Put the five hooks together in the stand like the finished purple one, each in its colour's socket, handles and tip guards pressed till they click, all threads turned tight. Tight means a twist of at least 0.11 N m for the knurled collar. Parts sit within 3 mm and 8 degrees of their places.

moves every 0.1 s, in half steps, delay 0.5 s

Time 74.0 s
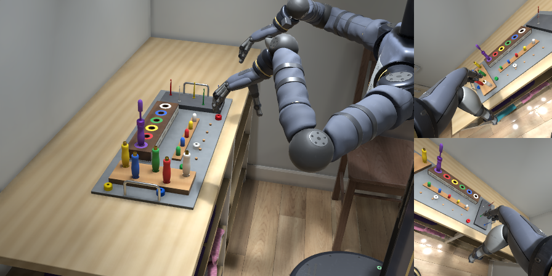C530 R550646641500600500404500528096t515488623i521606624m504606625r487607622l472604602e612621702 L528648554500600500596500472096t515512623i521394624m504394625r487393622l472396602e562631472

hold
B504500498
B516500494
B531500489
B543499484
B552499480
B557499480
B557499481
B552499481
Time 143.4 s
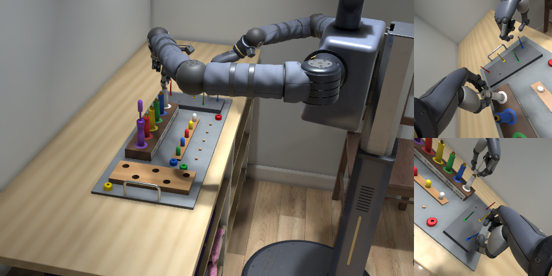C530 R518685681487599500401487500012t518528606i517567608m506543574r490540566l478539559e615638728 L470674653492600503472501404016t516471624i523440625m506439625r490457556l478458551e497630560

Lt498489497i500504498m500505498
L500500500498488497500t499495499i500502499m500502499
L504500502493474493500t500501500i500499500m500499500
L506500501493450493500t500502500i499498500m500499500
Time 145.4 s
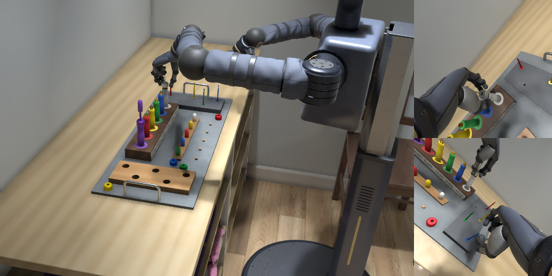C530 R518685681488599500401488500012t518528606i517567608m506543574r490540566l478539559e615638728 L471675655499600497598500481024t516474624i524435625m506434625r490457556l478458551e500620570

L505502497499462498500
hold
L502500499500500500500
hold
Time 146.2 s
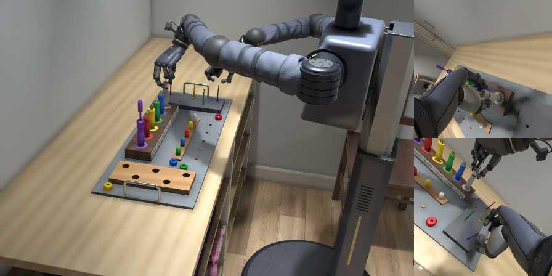C530 R518685681488599500401488500012t518528606i517567608m506543574r490540566l478539559e615638728 L471675654503600497574500567024t516474624i524435625m506435625r490457556l478458551e514623596

L504500495500516500500t500498500m500501500
L502500496500536500500t501492498i499504499m499504499r500499499l500499499e468488459
L499500496500566500500t501487496i499508498m499507498r500500497l501500497
L499500496499590498500l501500497
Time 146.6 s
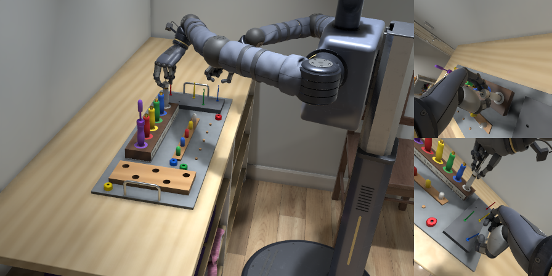C530 R518685682488599500401488500012t518528606i517567608m506543574r490540566l478539559e615638728 L471675654502600497575500567021t515471624i524436625m506434625r490460561l479461555e513623595

L498500497500602497500t500487496r500500497l501499497e453486403
L496500498502606499500t499487495i498508497r500500497l501499497
L496500498502606499500
L496502501502604499500t498487496r500499497l500500498e478504418
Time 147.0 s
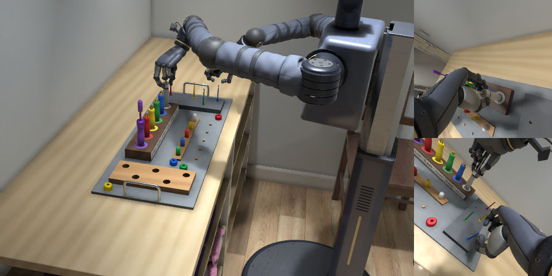C530 R518685682488599500401488500012t518528606i517567608m506543574r490540566l478539559e615638728 L471675653501600497591500542017t516469624i524437626m506437625r490460564l479461558e507621585

L496500501502602499500
Re502502499 L496500501502598499500i499507498r500499497l500500498e492506447
L496500501503588500500
L496500501503578500500
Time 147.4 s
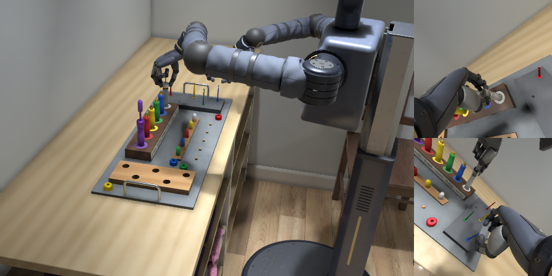C530 R518685681488599500401488500012t518528606i517567608m506543574r490540566l478539559e615638728 L471675653499600496597500475016t517469624i524438625m506437625r490460561l479460555e498620565

L495500503502576499500r500499499l500499499
L495500503502576499500
L497500502500578500500
L498500501501582502500t498487496r499499499l500499499
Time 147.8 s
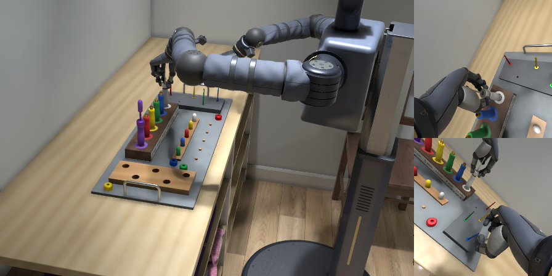C530 R518685681488599500401488500012t518528606i517567608m506543574r490540566l478539559e615639727 L470675653497600497553499415016t516469624i524438625m506437625r490459558l479460553e496621553

L501500502500588500500
L503500500500574500500
L504500502502538499500
L503500500
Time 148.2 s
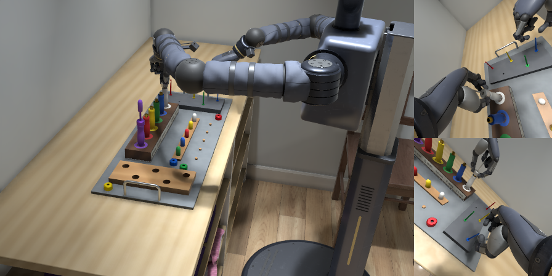C530 R518685681488599500401488500012t518528606i517567608m506543574r490540566l478539559e615639727 L470675653497600499498499400016t516469624i524438625m506437625r490458557l478459551e496628557

hold
Lt499492498i499505499m501503499r500499500
L502500499497496500500t500496499i499503499m500502499
L503498498499488498500t500499500i500501500m500501500r500501500
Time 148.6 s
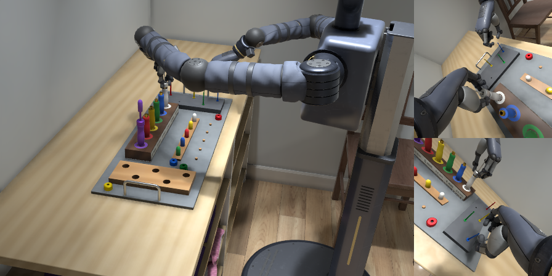C530 R518685682488599500401488500012t518528606i517567608m506543574r490540566l478539559e615639727 L470675654496600502446500416016t515469624i524438625m506437625r489457556l478458551e500630570

L503498498500468500500t500501500i500499500m500499500r500501500
L503498498500440500500t501502500i500497500m500497500
L504500499500420500500e482486427
L504500502500418500500
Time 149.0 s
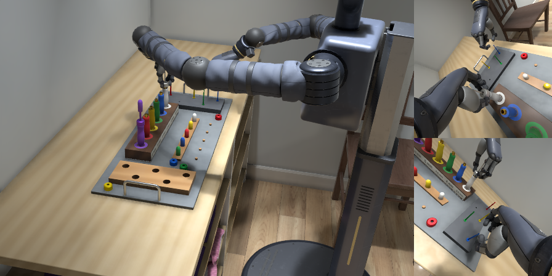C530 R518685681488599500401488500012t518528606i517567608m506543574r490540566l478539559e615639727 L470675654497600502445500416017t514469624i524438625m506436625r490457556l478458551e500630570

L504498502500420500500
L502500503500420500500
L501500504502420499500e500482503
L500500503502418499500
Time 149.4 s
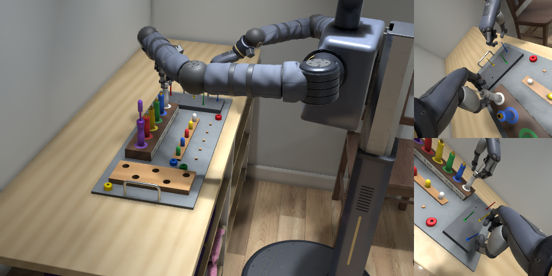C530 R518685681488599500401488500012t518528606i517567608m506543574r490540566l478539559e615639727 L471675653496600500475499403021t514471624i524436625m506434625r490458556l478458551e497629558

L500500503500410500500i500499500m500501500r500500501l500500501
L498498504500400500500e510482559
L496498505500394500500r500500501
L496500505498392501500e528490593
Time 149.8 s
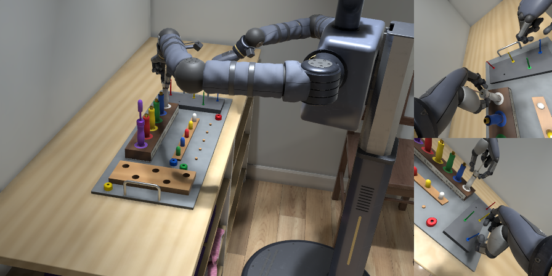C530 R518685681488599500401488500012t518528606i517567608m506543574r490540566l478539559e615639727 L472675654496600498535499406023t515472624i524435625m506433625r490458556l478458551e496624553

L497500502498392501500t500501500r500500502l501501502
L496498501500394500500l501502503
L499500498499398498500t500502500m501499500r500502506l501503504
L504502495499402498500l501502503e559508596
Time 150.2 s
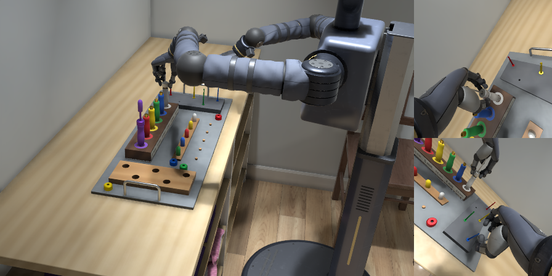C530 R518685681488599500401488500012t518528606i517567608m506543574r490540566l478539559e615639727 L471675654499600497587500451023t515472624i524434625m506433625r490458557l478459551e498621565

L505502494499424498500r500501505l501501502
L503500498497462500500i500499500r500500502l501500502
L502500499r500500502
L500500497500500500500r500500502
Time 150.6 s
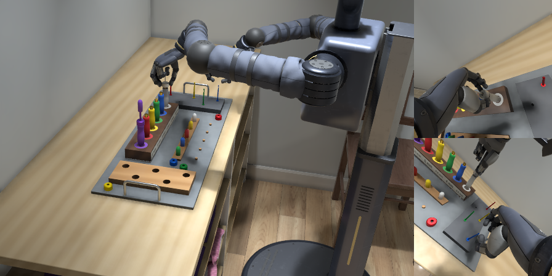C530 R518685681488599500401488500012t518528606i517567608m506543574r490540566l478539559e615639727 L470675655501600498596500528024t515473624i524434625m506433625r490458559l478460554e507622586

Ll500500501
hold
Lt500496500i500505500m500505500l500499502
L500500500500504500500
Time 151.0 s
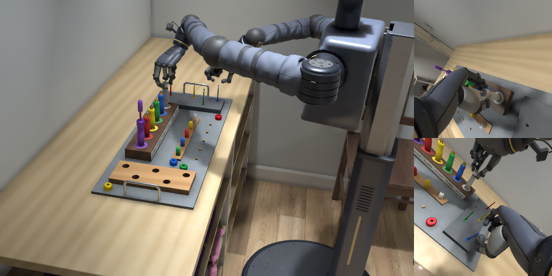C530 R518685682488599500401488500012t518528606i517567608m506543574r490540566l478539559e615639727 L471675654502600497574500567026t515474624i524433625m507432625r490460564l479462557e514623596

L499500498500510500500i500505500m500505500
L500500497500516500500t500497501i500499500m500499500e483490480
L500500497500532500500t501496499i499502499m500502499r500500499l500500499
L500500497500564500500t501490497i499505498m499505498r500500497l500500497
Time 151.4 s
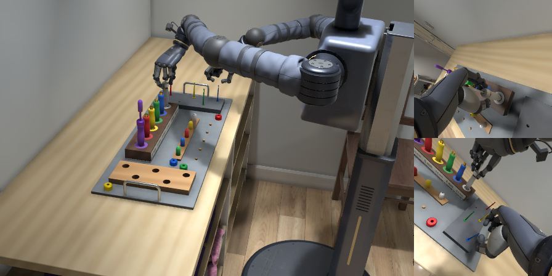C530 R518685681488599500401488500012t518528606i517567608m506543574r490540566l478539559e615639727 L471675654502600497574500567026t515473624i524433625m507433625r490460566l479462558e514623596

L499500496500588500500t501486495i499508498m499508497l501500497
L498500494502598499500t500488496r500500497e450484400
L498500494502604499500t499487496i499508498r500500497l501499498
L499500498502606499500l501500498
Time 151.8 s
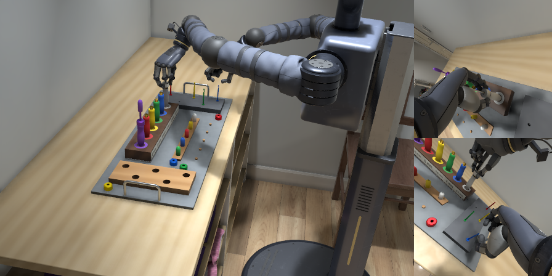C530 R518685681488599500401488500012t518528606i517567608m506543574r490540566l478539559e615639727 L471675654502600497581500559020t515471625i524436626m507436626r490460566l479461560e510621591

L497500500500604500500r500500497l500500498e477504416
L497500500500602500500i499507498r500500497l500500498
Re500500500 L497500500502598499500e490504445
L496500501502588499500t499486496r500499497l500499498
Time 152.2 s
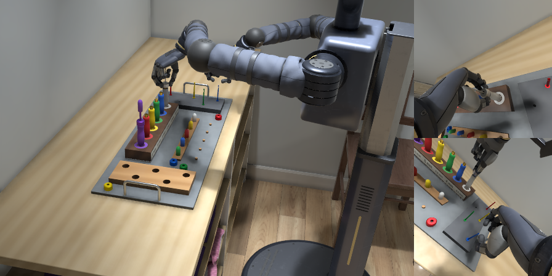C530 R518685681487599500401487500012t518528606i517567608m506543574r490540566l478539559e615639727 L471675653500600496600500497017t516469624i524437625m506438625r490460563l479461557e500619570

L495500503502580499500
L495500503502576499500
L497500502502576499500r500499499l500499499
L497500502500578500500
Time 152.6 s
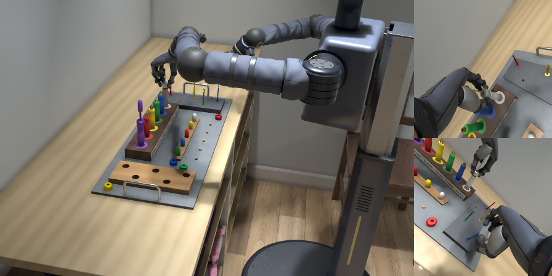C530 R518685681487599500401487500012t518528606i517567608m506543574r490540566l478539559e615639727 L470675653497600497568499427017t515469624i524437625m506437625r490460559l479460554e496620555

L498500501500582500500
L503500500500586500500r499499499
L504500499500576500500
L506500501502542499500
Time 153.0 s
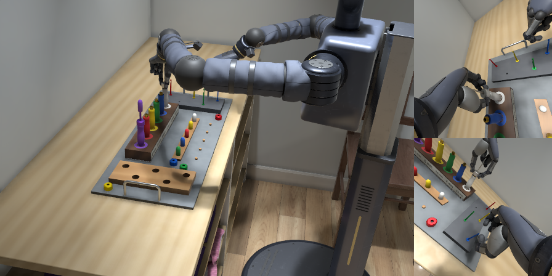C530 R518685681487599500401487500012t518528606i517567608m506543574r490540566l478539559e615639727 L470675653497600499514499401017t515469624i524438625m506437625r490459557l478459552e496626554

L503500500500514500500
hold
hold
L502498499500490500500t500492498i499504499m500504499
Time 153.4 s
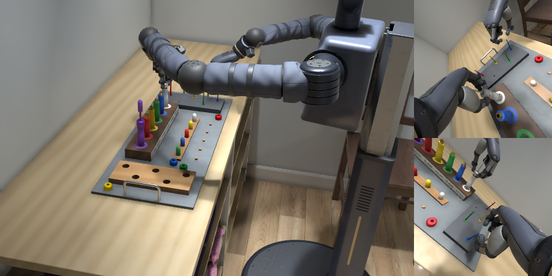C530 R518685681488599500401488500012t518528606i517567608m506543574r490540566l478539559e615639727 L470675653497600501454500411017t515469624i524438625m506437625r490458556l478459551e499630568

L503498498500478500500t500499500i500501500m500501500
L504498499500450500500t500501500i500499500m500499500
L504498499500424500500t501502500i500497500m500498500e481492422
L504498499500418500500t501502500i500496500m500498500
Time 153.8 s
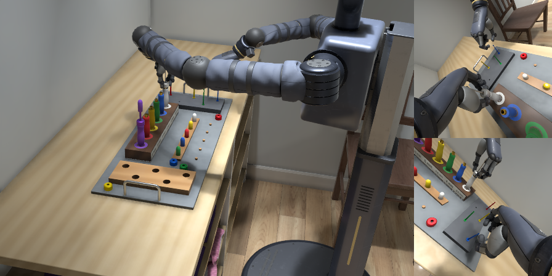C530 R518685681488599500401488500012t518528606i517567608m506543574r490540566l478539559e615639727 L470675654497600502444500417017t514469624i524438625m506437625r490458556l478458551e500630571

L503498500500422500500m500499499
L502500503500424500500i500499500
L502500503502422499500
L500500503502418499500m500499500r500500501l500500501
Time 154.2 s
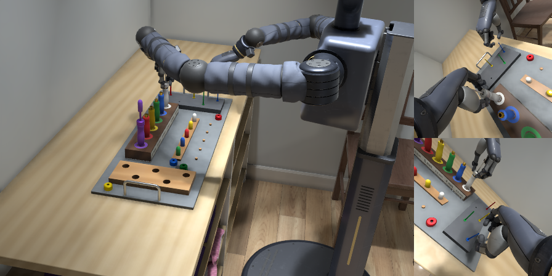C530 R518685682488599500401488500012t518528606i517567608m506543574r490540566l478539559e615639727 L471675654496600500469499405020t514471624i524437625m506435626r490458556l478458551e497630559

L500500503500414500500r500501502
L498500504500406500500
L498498504500396500500i500499500
L498498504500392500500r500500502l500500501e522492585
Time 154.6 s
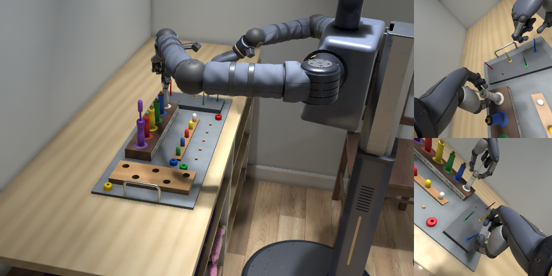C530 R518685681488599500401488500012t518528606i517567608m506543574r490540566l478539559e615639727 L472675654496600498527499404024t514473624i524434625m506434625r490458556l478458551e496623553

L496500505498392501500r500502503l501503503
L497500502497394500500r501502503l501502504
L498500501499396498500r501502503l500501502e548508601
L500500497499400498500t501501500r500500502l500500502
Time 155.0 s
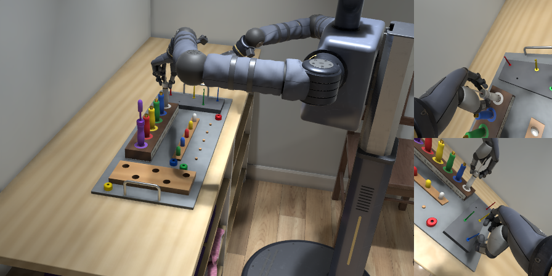C530 R518685681488599500401488500012t518528606i517567608m506543574r490540566l478539559e615639727 L471675654498600497582500442024t514473624i524434625m506433625r490459558l478458552e497620562

L503502493497408500500r500500502e561506592
L505502494499442498500r500500502l501500502
L502496499500478500500r500500502
Ll501500502
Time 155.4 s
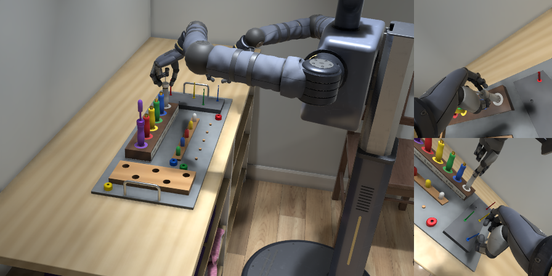C530 R518685681488599500401488500012t518528606i517567608m506543574r490540566l478539559e615639727 L470675655501600497598500519025t514473624i524433625m506433625r490461561l478461556e505621583

L500502497r500499501
Lt500497500i500503500m500503500r500499502
L502500499500504500500t500495500i500505500m500505500
L502500499500508500500
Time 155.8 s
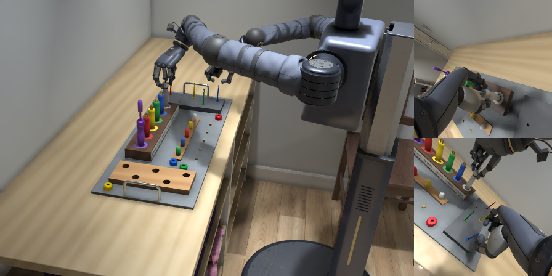C530 R518685682488599500401488500012t518528606i517567608m506543574r490540566l478539559e615639727 L471675654503600498574500567026t515474624i524433625m506433625r490461564l479461558e514622596

L500500497500512500500t500496500i499500500m501504500
L502500496500520500500t500498499i499502499m500501499
L502500496500550500500t500492497i499505498m500503498r500500498l500500498
L499500496500582500500t500490497i499507498m500503498r500500497e447480412
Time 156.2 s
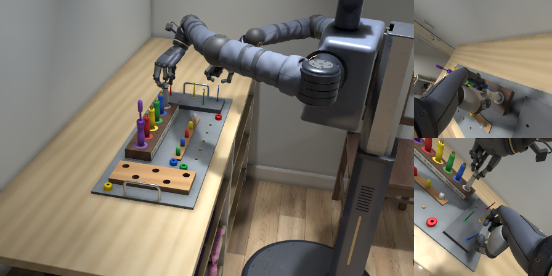C530 R518685681488599500401488500012t518528606i517567608m506543574r490540566l478539559e615639727 L471675654503600497574500567023t515472624i524434625m506434625r490460566l479461559e514622595

L499500496500598500500l501500497
L498500497502604499500t500489497i499507498m500503499r500500497
L497500500502606499500t500488497i499508498m500504499r500500497l501500498e464494405
L497500500502604499500t501487496i499509498l500500498
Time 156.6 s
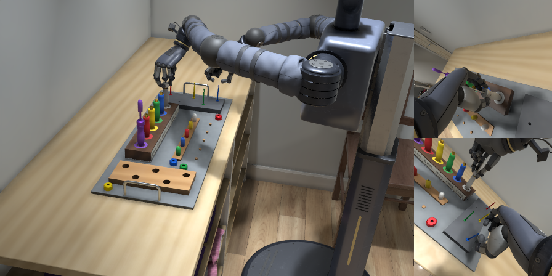C530 R518685682487599500401487500012t518528606i517567608m506543574r490540566l478539559e615639727 L471675654502600497587500549018t516469624i524435625m506438625r490460566l479461559e508621588

L497500500500602500500r500500497l500500498
Re500502500 L497500500502602499500t501486496m499505498l500500498e487508438
L496500501502594499500i499509497r500500497l500499498
L497500502502582499500e495516476
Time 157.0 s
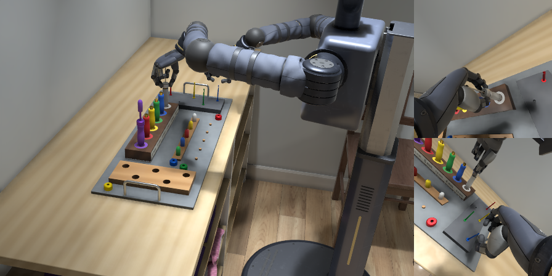C530 R518685681487599500401487500012t518528606i517567608m506543574r490540566l478539559e615639727 L471675653500600496599500484017t515469624i524436625m506438624r491460563l480461556e499618568

L497500502502576499500
L495500503502574499500r499499499l500499499
L497500502502574499500
L500500503501578502500
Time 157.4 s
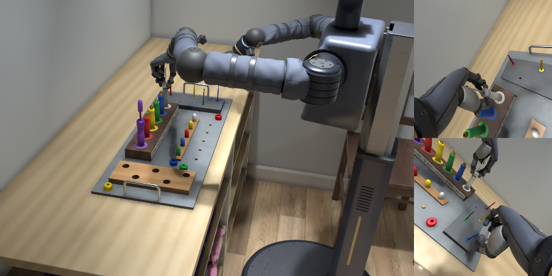C530 R518685681487599500401487500012t518528606i517567608m506543574r490540566l478539559e615639727 L470675653497600497560499420016t515468624i524436626m506438624r491460559l479461554e496620554

L501500502501584502500r500499499l500499499
L503500500500586500500
L504500499500560500500
L504500499501526502500r500498499
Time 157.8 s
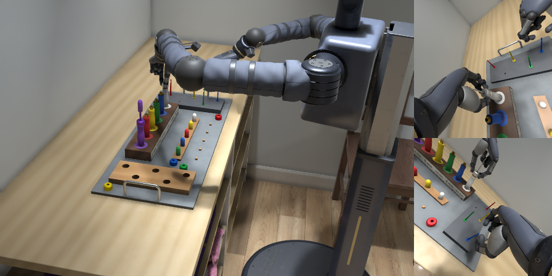C530 R518685681487599500401487500012t518528606i517567608m506543574r490540566l478539559e615639727 L470675653497600499506499400016t515469624i524436625m505439624r490460558l479459552e496627556

hold
hold
hold
hold
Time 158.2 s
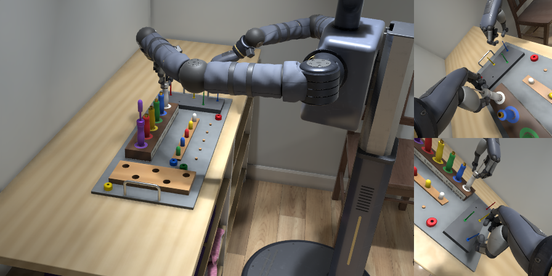C530 R518685681488599500401488500012t518528606i517567608m506543574r490540566l478539559e615639727 L470675654498600502449500414016t515468624i524436625m505439624r490459557l478458551e500630570

L502498499500490500500t501491498i499506499m500502500
L503498498500478500500t500498500i500501500m500501500
L504498499500452500500t500501500i500499500m500499500
L504500499500426500500t501502500i500497500m500498500e481492425
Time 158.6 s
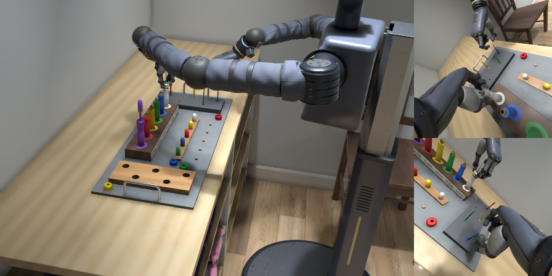C530 R518685681488599500401488500012t518528606i517567608m506543574r490540566l478539559e615639727 L470675654497600502444500417016t515468624i524436625m505439624r490457556l478458551e500630570

L504500499500416500500t501502500i500497500m500497500
L504498502500420500500
L502498503502424499500m500500499
L502500503502422499500e499486491
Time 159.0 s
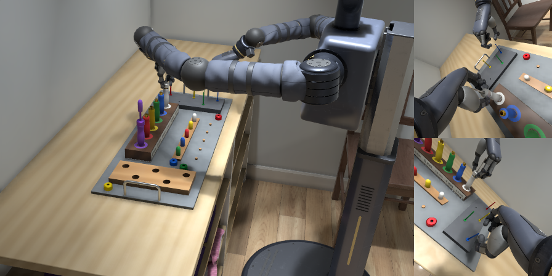C530 R518685682488599500401488500012t518528606i517567608m506543574r490540566l478539559e615639727 L471675654496600501461500408018t514470624i524436625m505438625r490457556l478458551e498630563

L500500503500418500500e502500506
L500498503500414500500
L498498504500406500500
L499500506500398500500
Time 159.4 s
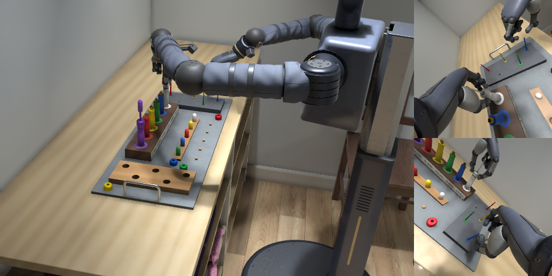C530 R518685681488599500401488500012t518528606i517567608m506543574r490540566l478539559e615639727 L471675654496600499513499401023t515472624i524433625m505435625r490457556l478458551e496625553

L498500504500392500500e521490588
L495500503497392500500t501500499
L496500501497392500500
L497500500497394500500t501499499
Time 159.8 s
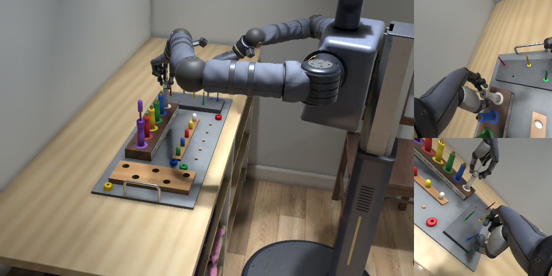C530 R518685681488599500401488500012t518528606i517567608m506543574r490540566l478539559e615639727 L471675654498600498569500428023t515472624i524433625m505435624r490457556l478458551e496624558

L500500497497402500500e556504598
L504500495499410498500
L504500495500440500500
hold
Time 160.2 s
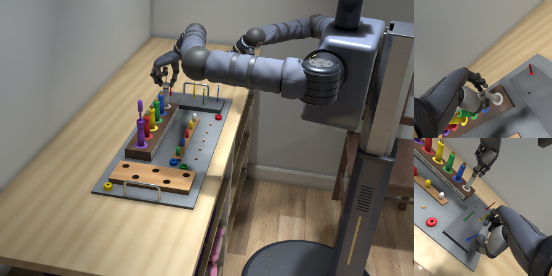C530 R518685681487599500401487500012t518528606i517567608m506543574r490540566l478539559e615639727 L471675655500600497600500499024t515473624i524433626m505435624r490457556l478458551e503623577

hold
hold
L502500499500502500500t500500501i499503500m501501501r500502507l501503506
L505498497500506500500t500498501i499506500m501503501r500503510l501503509
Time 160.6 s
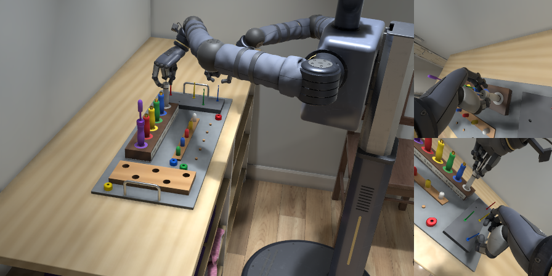C530 R518685682488599500401488500012t518528606i517567608m506543574r490540566l478539559e615639727 L471675654503600498577499564023t515472623i524433626m505435624r490457556l478458551e513624595

L504498495500514500500
L501500494500524500500t500496500i500504500m500499500
L499500496500554500500t500498499i500502499m500502499
L500500497500584500500t500491497i499505498m500504498r500499499l500500499e448488414
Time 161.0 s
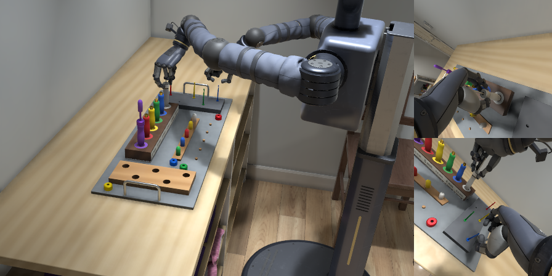C530 R518685681488599500401488500012t518528606i517567608m506543574r490540566l478539559e615639727 L471675654502600498575500567023t515472623i524433626m505435624r490457556l478458551e514625595

L499502496500598500500t500486496i499508498m500507498r500500497l500500497
L498500497499604498500t500484496i499508498m499507498l501500497
L497500500499606498500r500500497e466496408
Re498492501 L496502501502606499500i498508497r500500497l501499497
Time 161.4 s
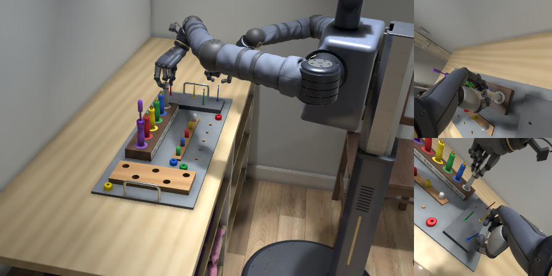C530 R518685681488599500401488500012t518528606i517567608m506543574r490540566l478539559e615639727 L471675653502600497584500554020t516471625i524437626m506436625r490460566l479461560e508624587

L496502501502604499500
L496502501502600499500r500500497l500500498e488506439
L496500501502592499500r500500497l500500498
L496500501502584499500
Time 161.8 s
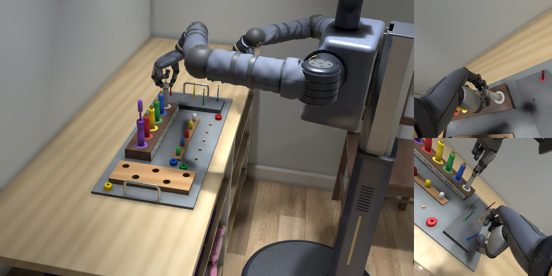C530 R518685681487599500401487500012t518528606i517567608m506543574r490540566l478539559e615639727 L471675653499600496598500483017t516470624i524438626m506438625r490460563l479461557e499623567

L497500502503580500500
L497500502503578500500t499485495r499499498l500499498
L497502502502578499500
L498502501502580499500
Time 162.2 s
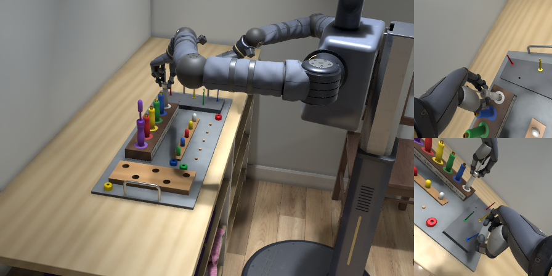C530 R518685681487599500401487500012t518528606i517567608m506543574r490540566l478539559e615638728 L470675653497600497559499419017t516470624i523438625m505438625r491460560l479460554e496624554

L501500502500586500500r500498499l500499499
L503500500500582500500
L503500500500550500500
L503500500
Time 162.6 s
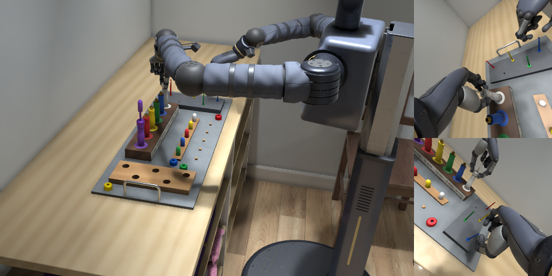C530 R518685681487599500401487500012t518528606i517567608m506543574r490540566l478539559e615638728 L470675653496600499503499400017t516470624i523438625m505438625r490460557l479460552e497630556

Lt499488496i500507498r500499500e499492506
L500500500499500498500t499490497i500505498m501504498
L500500500
L500500500500500500500i499505499
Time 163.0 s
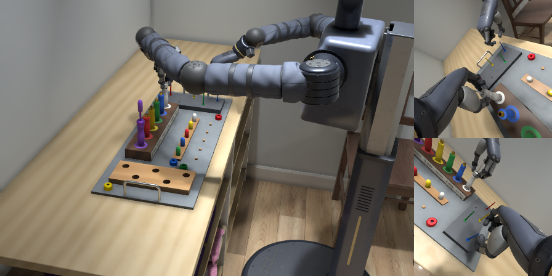C530 R518685681488599500401488500012t518528606i517567608m506543574r490540566l478539559e615638728 L470675654497600502447500415017t516470624i523438625m505438625r490458556l478458551e500631570

hold
L502500499500498500500t499493498i499504499m500503499
L504500499500490500500t500498500i500501500m500501500
L504498499500478500500t500501500i500499499m500499500
